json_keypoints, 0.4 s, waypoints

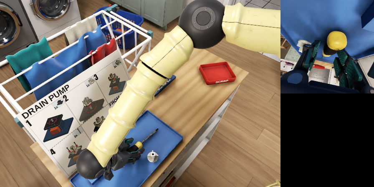R 652 116 37, -9 -70 -70, 99 -13 1, 47. Camera 418 387 817, 37 -51 -78, -80 -60 0
{"arm": {"points": [662.4, 200.8, 121.7, 618.2, 120.8, 37.0, 685.1, 111.7, 37.5]}}

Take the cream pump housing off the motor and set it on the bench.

{"arm": {"points": [665.0, 200.8, 187.5, 619.1, 132.1, 92.4, 694.1, 117.8, 97.3]}}
